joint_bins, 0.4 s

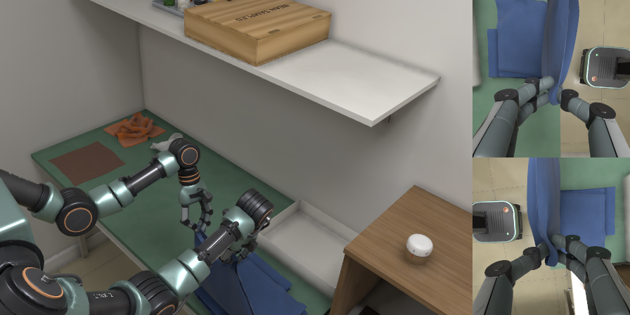R joints 39 -12 68 7 -105 8, 601 -79 315, -1 27 -96, 100 2 -1, 0, tips 0 -9 144, 12 8 147, -12 8 146. L joints 38 -12 69 6 -105 10, 600 73 316, 0 -28 -96, -100 -2 0, 0, tips 0 9 144, 12 -5 147, -12 -7 146. Torso joints 936. Base. Camera 42 -703 1243, 54 61 -58, 77 -64 4

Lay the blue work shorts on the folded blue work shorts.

125 129 114 126 134 128 0 128 128 128 128 128 128 128 128 128 124 128 115 126 135 128 0 128 128 128 128 128 128 128 128 128 128 128 128 128
